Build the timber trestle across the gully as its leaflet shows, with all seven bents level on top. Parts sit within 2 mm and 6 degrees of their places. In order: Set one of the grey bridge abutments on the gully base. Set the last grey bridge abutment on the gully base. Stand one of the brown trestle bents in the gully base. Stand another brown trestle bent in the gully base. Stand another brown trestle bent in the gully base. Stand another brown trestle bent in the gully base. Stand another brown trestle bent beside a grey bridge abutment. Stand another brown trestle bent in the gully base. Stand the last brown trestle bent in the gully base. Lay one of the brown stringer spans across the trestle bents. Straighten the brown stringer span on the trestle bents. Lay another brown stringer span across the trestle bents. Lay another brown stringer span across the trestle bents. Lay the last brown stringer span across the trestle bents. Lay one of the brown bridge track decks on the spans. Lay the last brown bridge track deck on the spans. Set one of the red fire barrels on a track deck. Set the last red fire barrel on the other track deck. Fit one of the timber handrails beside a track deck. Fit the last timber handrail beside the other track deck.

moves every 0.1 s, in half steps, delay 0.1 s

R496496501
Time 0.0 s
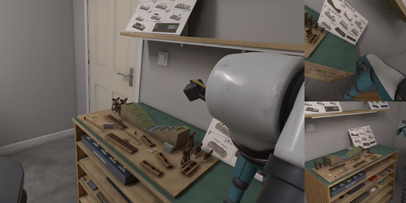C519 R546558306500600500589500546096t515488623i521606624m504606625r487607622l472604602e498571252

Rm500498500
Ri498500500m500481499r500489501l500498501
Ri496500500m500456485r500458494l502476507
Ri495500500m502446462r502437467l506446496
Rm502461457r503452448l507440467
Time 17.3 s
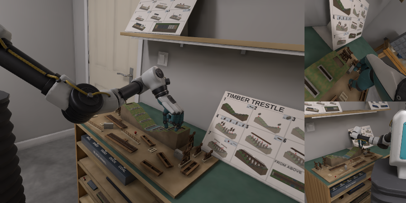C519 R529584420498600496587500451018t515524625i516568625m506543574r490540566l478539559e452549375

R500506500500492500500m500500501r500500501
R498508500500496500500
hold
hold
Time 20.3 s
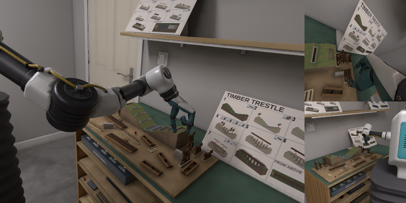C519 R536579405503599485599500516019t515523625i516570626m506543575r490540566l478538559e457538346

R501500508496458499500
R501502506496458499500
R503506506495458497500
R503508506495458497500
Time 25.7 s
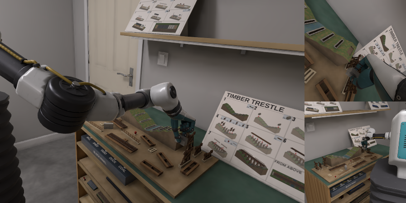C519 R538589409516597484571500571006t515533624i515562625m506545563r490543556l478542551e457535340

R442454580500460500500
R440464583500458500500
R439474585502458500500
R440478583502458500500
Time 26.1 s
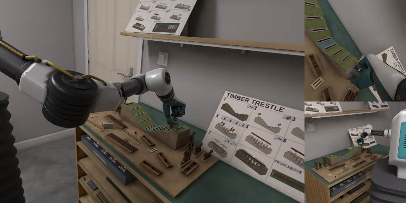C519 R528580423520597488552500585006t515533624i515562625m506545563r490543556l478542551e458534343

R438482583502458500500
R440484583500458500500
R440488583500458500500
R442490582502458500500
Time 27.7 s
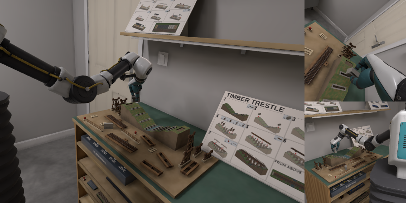C519 R484578488517597515445497583006t515533624i515562625m506545563r490543556l478542551e439546405

R468526542500478500500t503519494
R481526519
R492516503502496498500
hold
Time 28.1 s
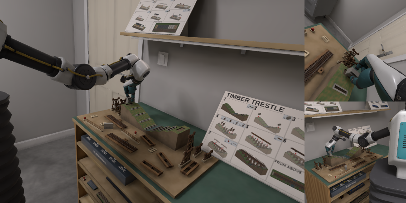C519 R477584498514597517432497573006t515533624i515562625m506545563r490543556l478542551e435538416

hold
hold
hold
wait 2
R497496496
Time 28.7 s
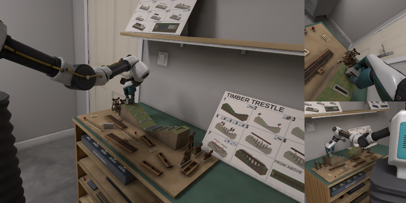C519 R477585498515597518432497573006t516533624i515562625m506545563r490543556l478542551e435539416

hold
hold
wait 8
Ri504480492
hold
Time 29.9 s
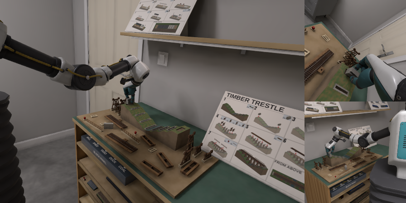C519 R477585498515597518432497573006t516533624i515562625m506545563r490543556l478542551e435539416

hold
R495496497498498500500
R493498497498496498500
R493498497498496498500
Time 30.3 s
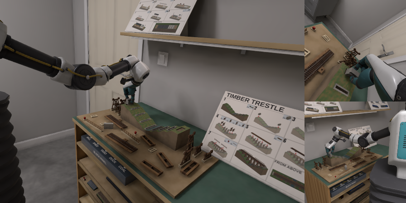C519 R477585497514597518431497572006t515532624i517561625m506545563r490543556l478542551e435538416

hold
R495498497
R496500499
R496502499
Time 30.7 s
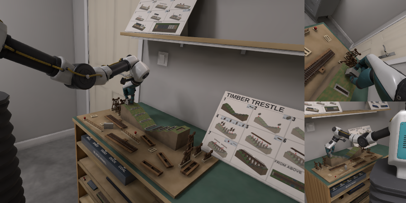C519 R477585497515597517430498571006t515532624i517561625m506545563r490543556l478542551e434538416

R498502498
R497502496
hold
R497502496
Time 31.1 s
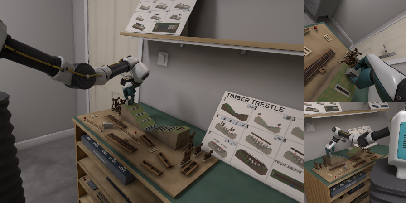C519 R477586497515597517430498571006t515532624i517561625m506545563r490543556l478542551e434538417

R498506498
hold
R498496498
hold
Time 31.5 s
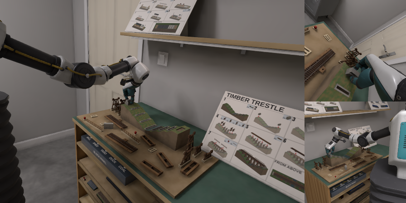C519 R477586497515597517430498572006t515532624i517561625m506545563r490543556l478542551e434537417

Rt504519493
hold
hold
hold
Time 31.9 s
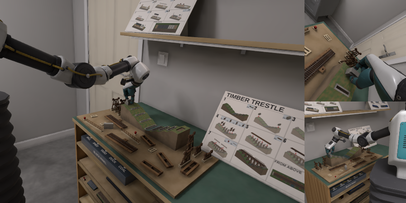C519 R477586498515597517430498572006t516532624i517561625m506545563r490543556l478542551e434537417

R495492497
R495488497
hold
R498490498
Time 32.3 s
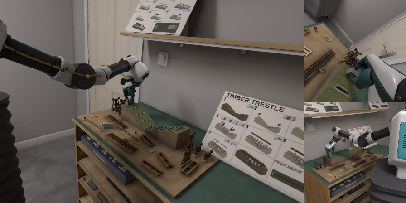C519 R477585497515597517430498571006t517532624i517561625m506545563r490543556l478542551e434538416

hold
hold
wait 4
R496496499502502498500
R494498501503506495500
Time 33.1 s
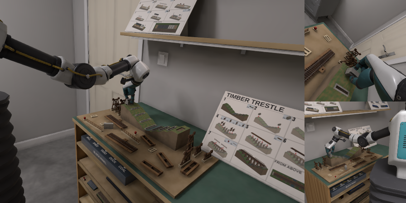C519 R477585497515597517430498571006t517532624i517561625m506545563r490543556l478542551e435538417

R494498501505506495500
hold
R498496498502502498500
hold
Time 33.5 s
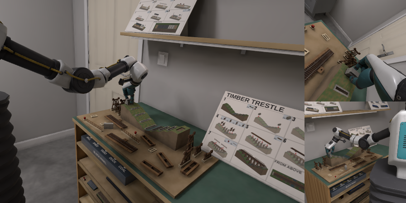C519 R477585498517597519432498574006t517532624i517561625m506545563r490543556l478542551e434542414

R496498499
R496500499
R495502497
hold
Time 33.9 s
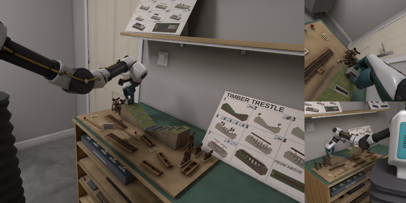C519 R477586498518597519433498574006t517532624i517561625m506545563r490543556l478542551e433542414

R498500498
R498500498
R498502498
R496502499
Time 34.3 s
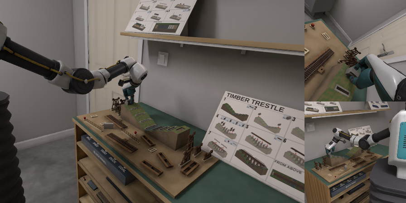C519 R477587498518597519433498574006t517532624i517561625m506545563r490543556l478542551e433542414

R496502499
hold
hold
Rt503515496i501485495
Rt501505499i500495499
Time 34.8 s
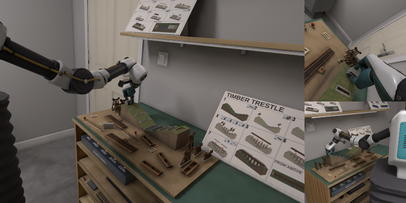C519 R477587498518597519433498574006t517532624i517561625m506545563r490543556l478542551e433542414

Rt500499500i500501500
Rt500497500i500503500
Rt500495500i500505500
Rt500494500i500506500m500499505r500498504l500498504
Rt499496500i498507500m500498507r500499504l500499503
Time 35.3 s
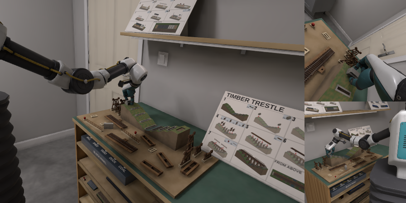C519 R477588498518597519433498574013t516527625i517565625m506545563r490543556l478542551e433542414

Ri498504500m500498507r500498506l501498506
Ri499500500m500500506r500500504
Rm500501504r500500503l500500503
Rm500500502r500500502l500500502
